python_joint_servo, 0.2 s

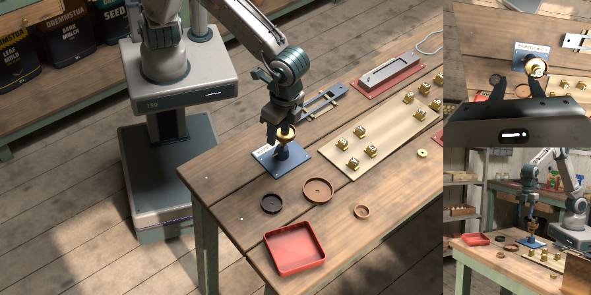R joints -1 27 30 92 -15 66 2, 538 207 967, 0 -1 -100, -55 84 -1, 46. Torso joints 428. Camera 1253 -135 1890, -60 16 -78, 26 97 0
arm.servo_j([-0.025, 0.466, 0.532, 1.602, -0.262, 1.146, 0.037])
arm.gripper.move(0.046)
torso.move(0.428)

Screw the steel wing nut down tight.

arm.servo_j([-0.005, 0.410, 0.539, 1.685, -0.242, 1.114, 0.033])
